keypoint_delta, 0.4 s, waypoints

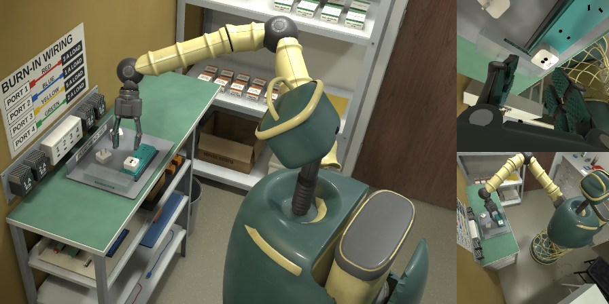R -228 1083 1335, -1 87 -49, 100 0 -1, 53. Base. Camera 1203, 6 63 77, 100 -9 0

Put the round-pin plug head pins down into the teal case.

R460483471513529565508529604 B500500500
